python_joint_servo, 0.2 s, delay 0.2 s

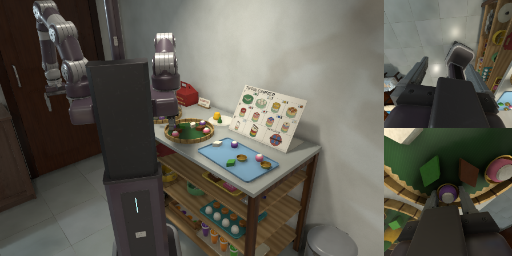R joints 8 63 43 59 1 14 99, 441 -239 26, 0 0 -100, -95 30 0, 51. L joints 35 21 26 116 0 17 -20, 314 365 269, 0 0 -100, 27 -96 0, 94. Torso joints 887. Base. Camera -1199 -86 790, 89 -15 -43, -18 -98 -3
right.servo_j([0.135, 1.102, 0.757, 1.037, 0.013, 0.248, 1.729])
right.gripper.move(0.051)
left.servo_j([0.609, 0.366, 0.452, 2.029, 0.003, 0.299, -0.341])
left.gripper.move(0.094)
torso.move(0.887)
base.move(0.000, 0.000, 0.000)

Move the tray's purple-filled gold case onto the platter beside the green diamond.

right.servo_j([0.135, 1.105, 0.756, 1.035, 0.010, 0.249, 1.722])
right.gripper.move(0.062)
